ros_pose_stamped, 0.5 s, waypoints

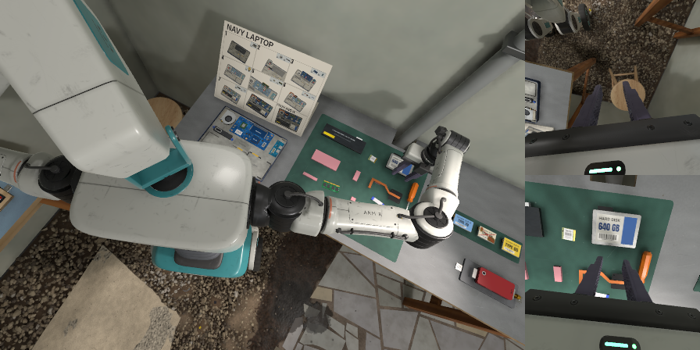R 300 -699 61, 0 0 -100, -42 -91 0, 40. L 340 401 216, 0 0 -100, -1 100 0, 42. Base. Camera -73 -191 940, 33 1 -95, 12 -99 3
right_pose: {position: {x: 0.3001, y: -0.6987, z: 0.0605}, orientation: {x: 0.977, y: -0.213, z: 0.000, w: 0.002}}
right_gripper: {position: 0.0401}
left_pose: {position: {x: 0.3399, y: 0.4013, z: 0.2157}, orientation: {x: -0.003, y: 1.000, z: -0.002, w: 0.001}}
left_gripper: {position: 0.0421}
base: {forward: 0.0000, left: 0.0000, turn_left: 0.000}

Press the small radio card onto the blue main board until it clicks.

right_pose: {position: {x: 0.3778, y: -0.6175, z: 0.0488}, orientation: {x: 0.971, y: -0.238, z: 0.001, w: 0.001}}
base: {forward: -0.0001, left: 0.0000, turn_left: 0.000}
